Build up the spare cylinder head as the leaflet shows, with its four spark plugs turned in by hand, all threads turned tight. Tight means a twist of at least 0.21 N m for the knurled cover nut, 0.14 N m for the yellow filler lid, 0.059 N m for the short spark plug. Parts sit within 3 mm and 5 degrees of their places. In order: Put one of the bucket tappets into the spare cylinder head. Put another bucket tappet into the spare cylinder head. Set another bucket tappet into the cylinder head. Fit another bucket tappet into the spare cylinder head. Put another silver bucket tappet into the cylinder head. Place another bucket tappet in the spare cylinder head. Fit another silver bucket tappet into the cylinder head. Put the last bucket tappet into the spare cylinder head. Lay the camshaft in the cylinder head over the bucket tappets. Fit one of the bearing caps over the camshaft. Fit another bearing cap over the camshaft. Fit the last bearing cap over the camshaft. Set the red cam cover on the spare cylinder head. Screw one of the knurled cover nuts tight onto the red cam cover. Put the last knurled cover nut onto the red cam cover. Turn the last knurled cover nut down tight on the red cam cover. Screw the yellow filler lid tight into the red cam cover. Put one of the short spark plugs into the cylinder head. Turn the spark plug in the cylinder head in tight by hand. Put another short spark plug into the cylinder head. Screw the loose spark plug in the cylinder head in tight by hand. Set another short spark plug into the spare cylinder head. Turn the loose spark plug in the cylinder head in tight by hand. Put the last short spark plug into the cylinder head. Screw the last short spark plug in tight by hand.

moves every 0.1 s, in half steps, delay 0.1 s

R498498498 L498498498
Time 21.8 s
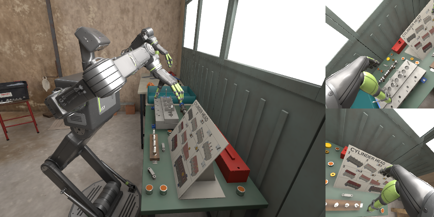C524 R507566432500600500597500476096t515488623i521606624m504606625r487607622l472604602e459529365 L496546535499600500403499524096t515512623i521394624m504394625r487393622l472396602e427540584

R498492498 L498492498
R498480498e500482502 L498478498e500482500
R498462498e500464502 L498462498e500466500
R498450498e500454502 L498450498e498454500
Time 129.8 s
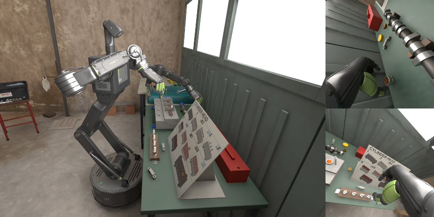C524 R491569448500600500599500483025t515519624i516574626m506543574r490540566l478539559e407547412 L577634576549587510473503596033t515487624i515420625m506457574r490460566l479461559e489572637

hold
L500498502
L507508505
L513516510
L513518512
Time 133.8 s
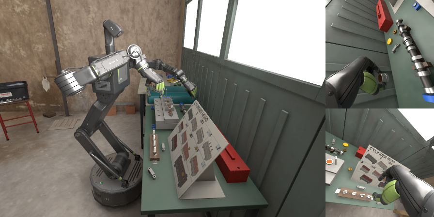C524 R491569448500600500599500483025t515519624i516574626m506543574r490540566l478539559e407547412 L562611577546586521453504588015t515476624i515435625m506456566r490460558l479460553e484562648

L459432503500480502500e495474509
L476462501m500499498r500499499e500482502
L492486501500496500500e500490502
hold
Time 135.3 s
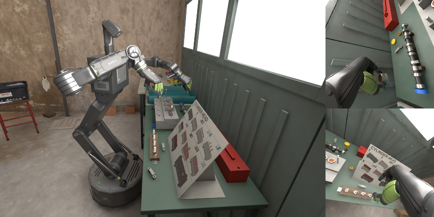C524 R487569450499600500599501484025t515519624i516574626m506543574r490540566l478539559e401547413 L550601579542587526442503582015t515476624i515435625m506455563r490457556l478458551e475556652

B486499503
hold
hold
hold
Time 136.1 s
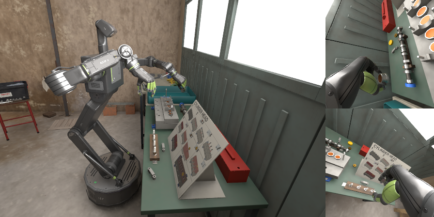C524 R480569451499600500599501485025t515519624i516574626m506543574r490540566l478539559e395547414 L541601581542587527442503581015t515476624i515435625m506455563r490457556l478458551e467556653

hold
hold
L471484502500490500500
R494496501 L437466503500478500500
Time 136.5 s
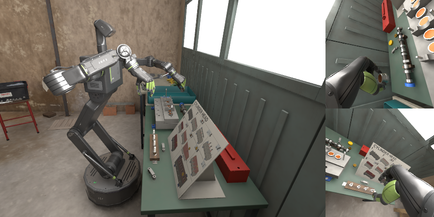C524 R479569451500600500599500485025t515519624i516574626m506543574r490540566l478539559e395547414 L541601581542586527442504581015t515476624i515435625m506455563r490457556l478458551e467556653

L413464504500468500500
L399474502500464500500
L401494502500462500500
L413518502500462500500e517506480
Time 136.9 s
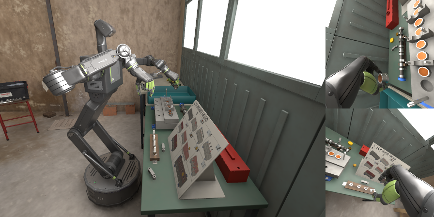C524 R478569451500600500599500485025t515519624i516574626m506543574r490540566l478539559e395547414 L523595582536586535426504567015t515476624i515435625m506455563r490457556l478458551e465555655

L437554501500464502500e522522471
L462580501500468502500e523536469
L480578501500480500500
L490558501500490500500
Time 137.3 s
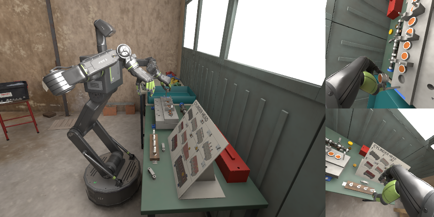C524 R479569451500600500599500485025t515519624i516574626m506543574r490540566l478539559e395547414 L509605582526587543411504546015t515476624i515435625m506455563r490457556l478458551e469559650

L496528501
L496508501
hold
hold
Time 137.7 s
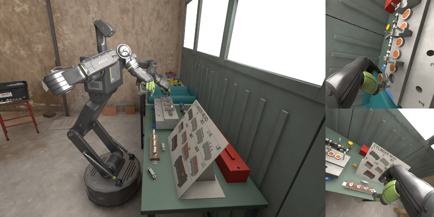C524 R479569451500600500599500485025t515519624i516574626m506543574r490540566l478539559e395547414 L508613582524587544409504542015t515476624i515435625m506455563r490457556l478458551e470564648

L500514502
L499528504500500502500
L497528504
L498520502
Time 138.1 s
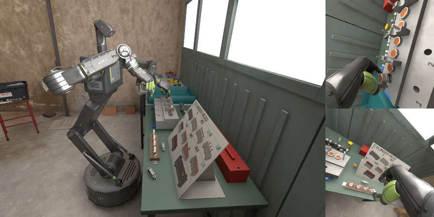C524 R479569451500600500599500485025t515519624i516574626m506543574r490540566l478539559e395547414 L508616583523587544409503542015t515476624i515435625m506455563r490457556l478458551e469565648

L498516502
L498514502
L498508502
hold
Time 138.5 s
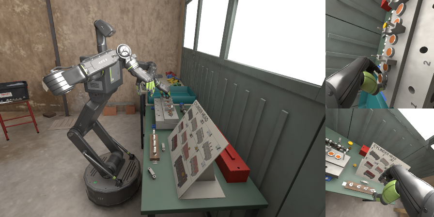C524 R479569451500600500599500485025t515519624i516574626m506543574r490540566l478539559e395547414 L508621583523587544409503542015t515476624i515435625m506455563r490457556l478458551e469568648

hold
R521502521500498500500t500498500i499502500 L500500502t501491498i501508498
R545508543498496500500 Lt501500500i500501500
R563514557498496500500 Lt500502500i500498500
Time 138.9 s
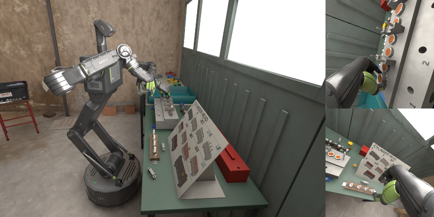C524 R479569451500600500599500485025t515519624i516574626m506543574r490540566l478539559e397547414 L508621583523587544409503542015t514475624i515435625m506455563r490457556l478458551e469568648

R571516567498496500500 L502496502498500500500t500504500i500496500
R575514571498494500500 L510474499496498501500t501508500i500490500m500500502r500501502l500501501
R575512571498494498500 L525452495494492503500t501509500i500490500m500501506r501503503l501502505
R577510569498494498500e591490543 L551460485487484506500t501506500i500493500r500501505l500501503e519478478
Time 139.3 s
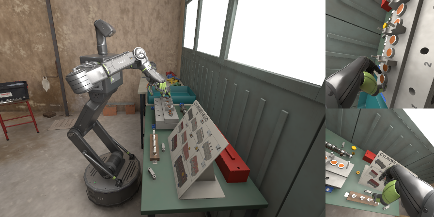C524 R496573466499600499599501490028t515517624i515576626m506544574r490540566l478539559e417546418 L509619582522588543409503541022t514480624i515430625m506455563r490457556l478458551e469567648

R575506569498494500500 L574482476481478507500t501500500i500498500m500500506r500501503l501502505
R577502569498494498500 L584494475479474507500t500498500m500500505r500499505l501501504
R577506569498494498500 L583500481477474507500t500497500m500501505r500501505
R573518567498494500500 L574510504477474507500r500501505l500500502
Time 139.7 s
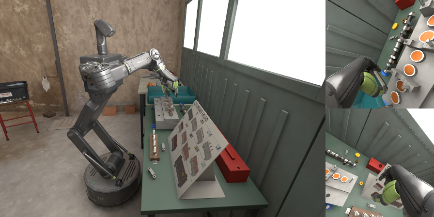C524 R511575479499600498600501494028t515517624i515576626m506544574r490540566l478539559e437544429 L521614578513592536404502529030t515485624i515424625m506456570r490459561l478460556e474565642

R568532564498494500500 L561518529477474505500l500500502
R560550559498494498500e551518554 L550528547475474503500m500500501l500500501
R552568550498494498500e540526546 L541538550478474501500
R546578543498494498500 L535550521480476499500
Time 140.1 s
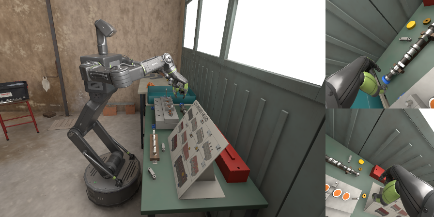C524 R529582495499600496600501499028t515517624i515576626m506544574r490540566l478539559e451546442 L538619581501598519400500506027t515483624i515424626m506457574r490460566l479461560e474568641

R545584539498494498500 L528560486482480499500e508530473
R544588534498494498500 L515554478490488499500e510524473
R542588534500494498500 L504536488
R539584538500494498500 L496516497
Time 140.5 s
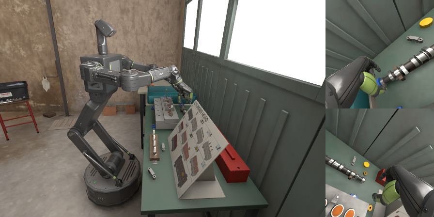C524 R540601504500600494600501503028t515517624i515576626m506544574r490540566l478539559e459554453 L544631582499600506400499491027t515483624i515424626m506457574r490460566l479461560e474573638

R539582538498494498500e526538562
R538586534498496498500 L496498499500500500500
R533584527498496498500 L498498500
R518570515
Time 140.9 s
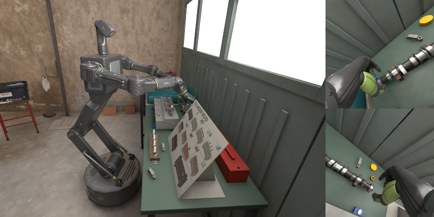C524 R548617512500600493600500507028t515517624i515576626m506544574r490540566l478539559e464563466 L544633582500600506400500491027t515483624i515424626m506457574r490460566l479461560e474574638

R506552503
R498526498
R496508497
hold
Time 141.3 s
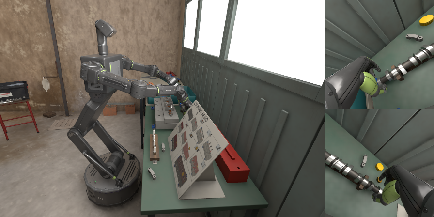C524 R552632515500600493600500509028t515517624i515576626m506544574r490540566l478539559e465570472 L544633582499600506400500491027t515483624i515424626m506457574r490460566l479461560e474574638

hold
R498496498
hold
hold
R496494497 L497496495
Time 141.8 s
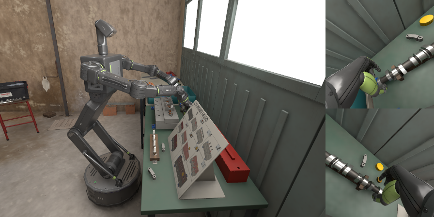C524 R552632515501600493600500509028t515517624i515576626m506544574r490540566l478539559e465570472 L544633582499600506400500491027t515483624i515424626m506457574r490460566l479461560e474574638

hold
hold
hold
R495512495t500505500i500494500 L496510499t500495500i500505500
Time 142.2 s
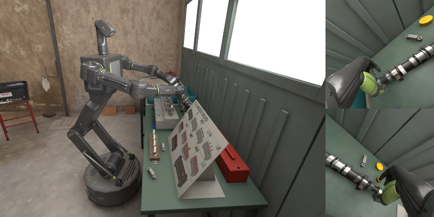C524 R552632514501600493600500509028t515517624i515576626m506544574r490540566l478539559e465570472 L544633581499600506400500491027t515483624i515424626m506457574r490460566l479461560e474574638

R493528493 L496522499
R495536493t500505500i500494500 L496530497i500505500
R496534497t500504500i500494500 L498530498t500496500i500506500
R496520499t500504500i500494500 L498518500
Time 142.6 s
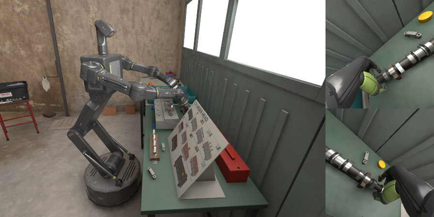C524 R551637514501600493600500509021t515521624i515571626m506543574r490540566l478539559e464573472 L544638581499600506400500491021t515478624i515428626m506457574r490460566l479461560e473576637

Rt500504500i500494500 Lt500496500i500506500
Rt500504500i500493500 Lt500496500i500506500
Rt500504500i501494500 Lt500496500i500506500
Rt500504500i501493500 Lt499496500i500506500
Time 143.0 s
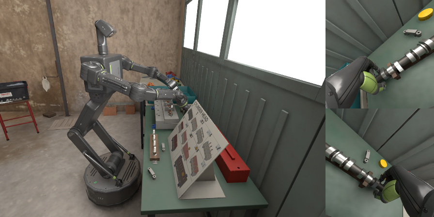C524 R551640514501600493600500509012t515526624i515563626m506543574r490540566l478539559e464574473 L544640581499600506400500491013t515474624i515435626m506457574r490460566l479461560e473578637

Rt500504500i501493500 Lt499496500i500506500
Rt500505500i500498499 Lt500496500i500502500
Rt500505500 Lt500496500
Rt500501500i501495499 Lt500495500i500500499
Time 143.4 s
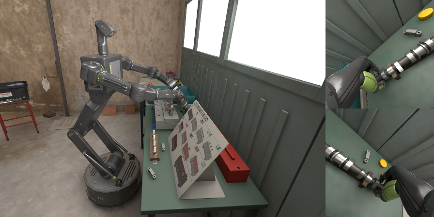C524 R551640514501600493600500509006t515530625i516560626m506544574r490540566l478539559e464574473 L544640581499600506400500491007t515470624i515439626m506457574r490460566l479461560e473578637

Rt501509497i502485496m500500498r500500499 Lt500496499i501508498
Rt502517494i504476492m500500497r500500497l501500497 Lt501488496i503518494m500500497r500500497l500500498
Rt502523491i505472487m500500497 Lt503480492i505526490l501500497
R496494499i505474488m500500497r500500497 L496494497t503478491i505526489m500500497r500500497
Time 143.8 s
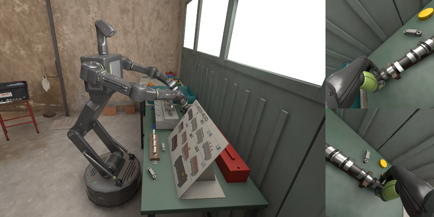C524 R552640514501600493600500509004t515532624i516557626m506544572r490540564l479539558e464574473 L544641581499600506400500491004t515468624i516441626m506456573r490460565l478461559e473578637

R496490499t502523491i505474488m500500497r500500497l501500498 L496490497t503477491m500500497r500500497l501499497
R496484499m500500497l500500498 L496482497t502478492m500500497r500500497
R494472499i505475489m500500497r500500497l500500498 L496472497m500500497l500500498
R494454499e505476495 L496454497500500500500m500500497r500500497l500500498
